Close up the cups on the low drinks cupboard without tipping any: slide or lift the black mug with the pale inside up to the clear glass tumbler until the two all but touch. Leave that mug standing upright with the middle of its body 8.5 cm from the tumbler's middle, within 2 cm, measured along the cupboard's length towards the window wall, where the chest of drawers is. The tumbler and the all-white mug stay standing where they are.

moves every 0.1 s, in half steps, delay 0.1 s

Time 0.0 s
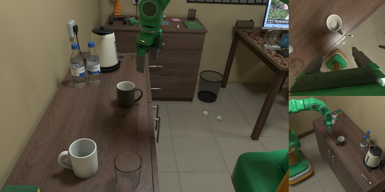C533 R503595446496599511550492586094e568508420

hold
R492508505502502504500
R479518516505506508500
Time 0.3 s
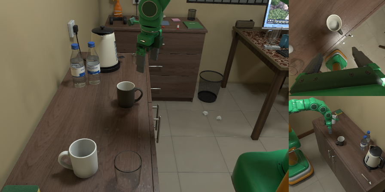C533 R503595446496599511550492586094e568508420

R466530527507510515500
R455542534510512521500
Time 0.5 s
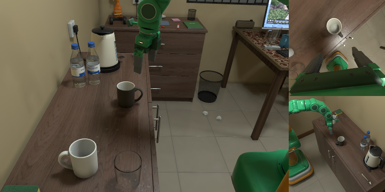C533 R500597449493599514553492585094e567509421

R446552541512514525500
R442560545512516529500
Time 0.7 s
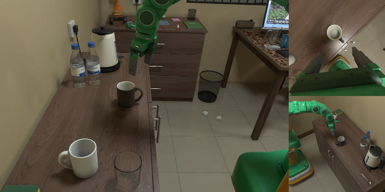C533 R494602453486597518557493582094e566511422

R448562542508516525500
R459562535503514514500
